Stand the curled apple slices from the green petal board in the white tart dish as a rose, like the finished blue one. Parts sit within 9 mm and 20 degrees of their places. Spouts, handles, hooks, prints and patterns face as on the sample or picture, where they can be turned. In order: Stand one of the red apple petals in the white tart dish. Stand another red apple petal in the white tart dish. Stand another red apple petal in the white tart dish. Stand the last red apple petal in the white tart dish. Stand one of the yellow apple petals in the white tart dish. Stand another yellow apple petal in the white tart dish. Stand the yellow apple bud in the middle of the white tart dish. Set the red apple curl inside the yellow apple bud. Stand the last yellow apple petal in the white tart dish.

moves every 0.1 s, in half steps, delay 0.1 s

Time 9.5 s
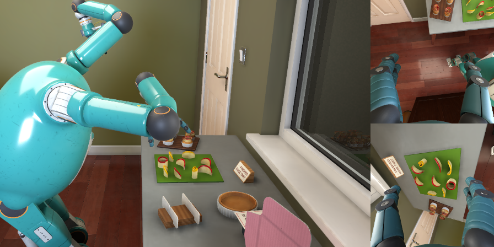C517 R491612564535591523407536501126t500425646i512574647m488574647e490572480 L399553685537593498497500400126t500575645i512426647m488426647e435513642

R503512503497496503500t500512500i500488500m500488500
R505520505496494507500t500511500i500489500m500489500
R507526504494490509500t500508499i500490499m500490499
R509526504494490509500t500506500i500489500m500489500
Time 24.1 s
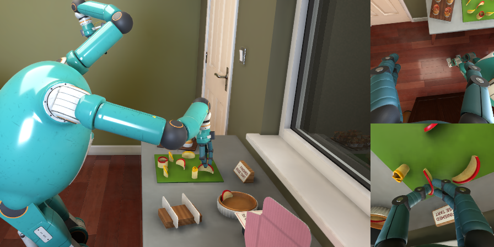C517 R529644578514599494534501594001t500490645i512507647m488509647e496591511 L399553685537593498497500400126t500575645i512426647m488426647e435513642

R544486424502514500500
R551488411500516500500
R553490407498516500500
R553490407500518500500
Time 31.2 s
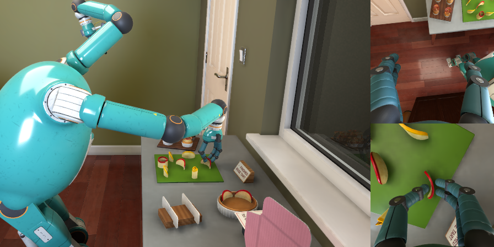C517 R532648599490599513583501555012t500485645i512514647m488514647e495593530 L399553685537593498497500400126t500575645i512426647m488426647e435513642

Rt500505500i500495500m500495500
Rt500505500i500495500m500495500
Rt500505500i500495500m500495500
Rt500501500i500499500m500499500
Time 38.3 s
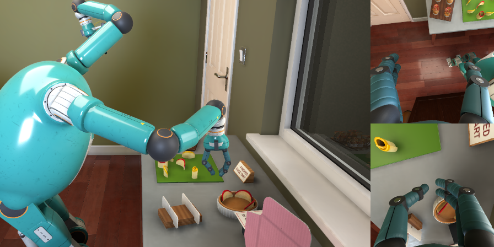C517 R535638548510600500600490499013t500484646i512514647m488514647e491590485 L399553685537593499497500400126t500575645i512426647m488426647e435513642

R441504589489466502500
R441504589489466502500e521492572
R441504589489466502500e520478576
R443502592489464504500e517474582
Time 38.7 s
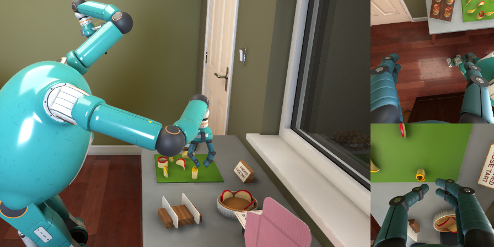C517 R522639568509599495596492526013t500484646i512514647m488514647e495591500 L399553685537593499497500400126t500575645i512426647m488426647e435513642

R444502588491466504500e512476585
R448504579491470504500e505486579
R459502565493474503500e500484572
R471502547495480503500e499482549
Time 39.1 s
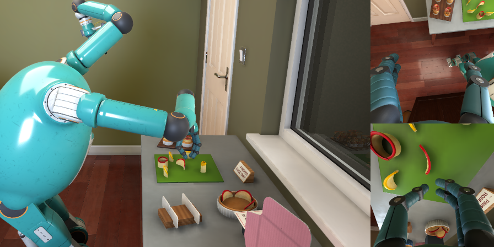C517 R510639587509599489587497550013t500484646i512514647m488514647e498586519 L399553685537593499497500400126t500575645i512426647m488426647e435513642

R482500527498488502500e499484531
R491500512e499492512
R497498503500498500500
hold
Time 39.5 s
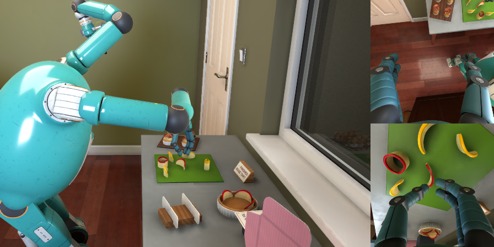C517 R505639594510599487581500558013t500484646i512514647m488514647e497583526 L399553685537593499497500400126t500575645i512426647m488426647e435513642

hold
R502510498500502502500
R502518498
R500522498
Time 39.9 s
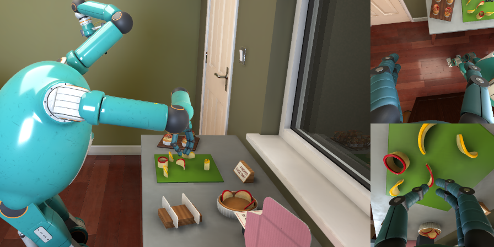C517 R505640594509599487581500558013t500484646i512514647m488514647e497583526 L399553685537593498497500400126t500575645i512426647m488426647e435513642

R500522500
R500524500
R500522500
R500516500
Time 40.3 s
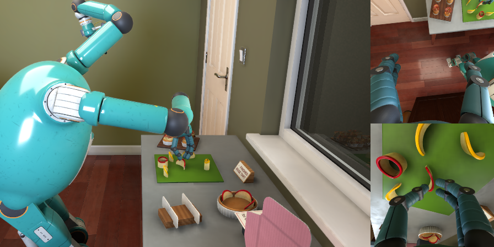C517 R505645593508599487581501558013t500484646i512514647m488514647e497586526 L399553685537593498497500400126t500575645i512426647m488426647e435513642

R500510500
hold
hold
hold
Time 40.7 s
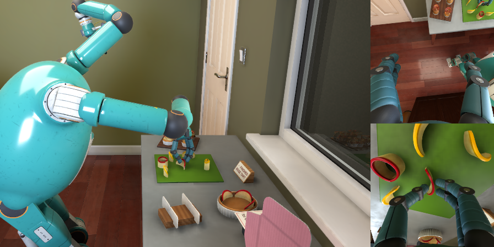C517 R505648593508599487581501558013t500484646i512514647m488514647e497588526 L399553685537593498497500400126t500575645i512426647m488426647e435513642

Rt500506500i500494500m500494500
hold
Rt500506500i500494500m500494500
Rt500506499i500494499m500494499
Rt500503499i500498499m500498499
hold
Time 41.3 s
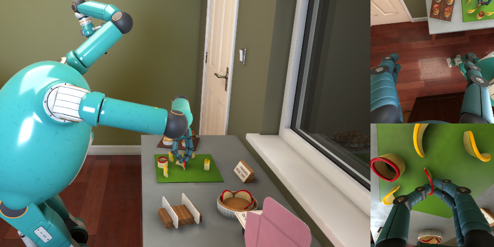C517 R505647593508599487581501558001t500490646i512509647m488508647e497588526 L399553685537593498497500400126t500575645i512426647m488426647e435513642

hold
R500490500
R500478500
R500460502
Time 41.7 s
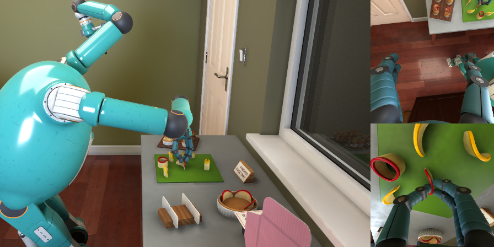C517 R505647593508599487581501558001t500491646i512509647m488509647e497587526 L399553685537593498497500400126t500575645i512426647m488426647e435513642

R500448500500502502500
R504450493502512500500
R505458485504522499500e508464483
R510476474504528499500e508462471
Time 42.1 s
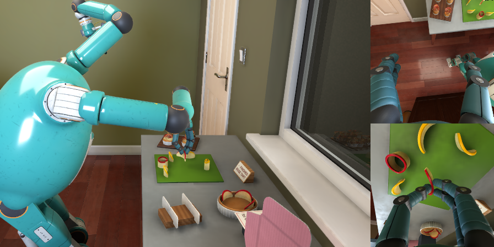C517 R505637593508599487584500555001t500491646i512509647m488509647e498583526 L399553685537593498497500400126t500575645i512426647m488426647e435513642

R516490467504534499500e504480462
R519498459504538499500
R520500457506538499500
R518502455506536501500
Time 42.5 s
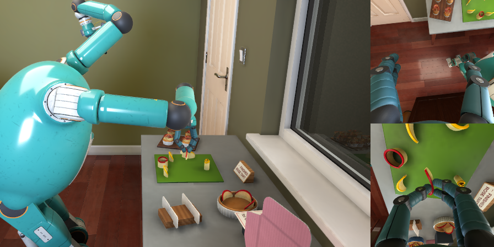C517 R508633586506599489595498532001t500491646i512509647m488509647e499578518 L399553685537593498497500400126t500575645i512426647m488426647e434513642

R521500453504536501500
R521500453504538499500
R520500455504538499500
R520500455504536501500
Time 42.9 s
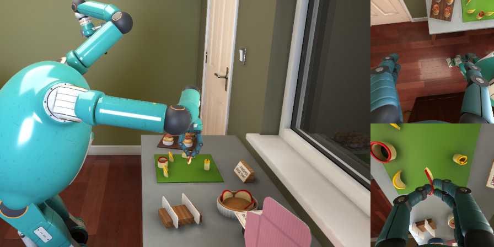C517 R513633576503600492600497504001t500491646i512509647m488509647e498578507 L399553685537593498497500400126t500575645i512426647m488426647e435513642

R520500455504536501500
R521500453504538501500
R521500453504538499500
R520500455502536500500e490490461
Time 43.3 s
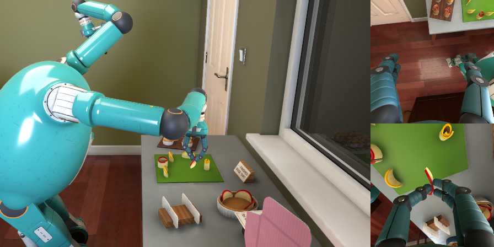C517 R517633566501600494597498476001t500491646i512509647m488509647e497579498 L399553685537593498497500400126t500575645i512426647m488426647e435513642

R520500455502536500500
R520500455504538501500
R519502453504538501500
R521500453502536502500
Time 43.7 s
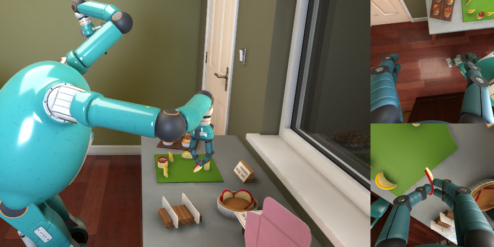C517 R522634556499600496586499449001t500491646i512509647m488509647e494577489 L399553685537593498497500400126t500575645i512426647m488426647e435513642

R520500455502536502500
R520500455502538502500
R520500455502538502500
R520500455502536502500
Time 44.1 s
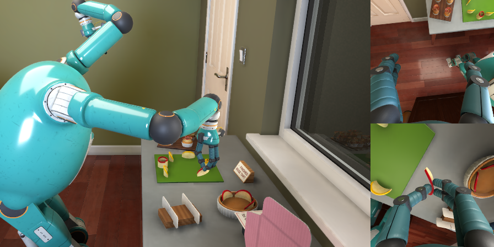C517 R526634546497600498568501427001t500491646i512509647m488509647e491576482 L399553685537593498497500400126t500575645i512426647m488426647e435513642

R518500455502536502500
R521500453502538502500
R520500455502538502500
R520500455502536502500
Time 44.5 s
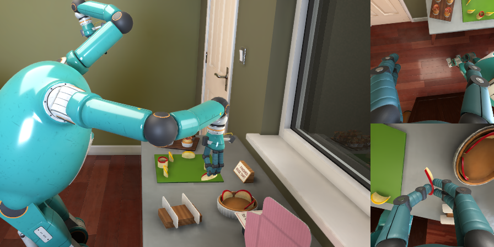C517 R530634536495600500544503410001t500491646i512509647m488509647e488575476 L399553685537593498497500400126t500575645i512426647m488426647e435513642

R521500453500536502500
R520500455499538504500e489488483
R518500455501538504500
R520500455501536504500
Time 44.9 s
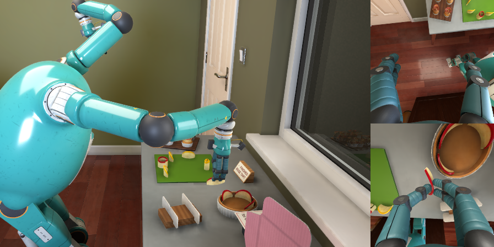C517 R535634526493600502517504402001t500491646i512509647m488509647e486574472 L399553685537593498497500400126t500575645i512426647m488426647e435513642

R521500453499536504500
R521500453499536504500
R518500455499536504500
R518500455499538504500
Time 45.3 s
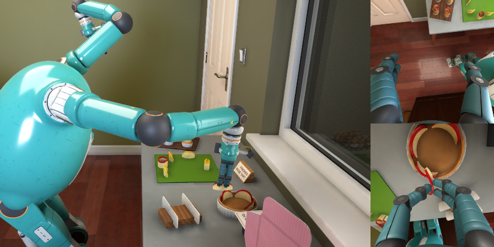C517 R539634516490599505489504401001t500491646i512509647m488509647e484573469 L399553685537593498497500400126t500575645i512426647m488426647e435513642

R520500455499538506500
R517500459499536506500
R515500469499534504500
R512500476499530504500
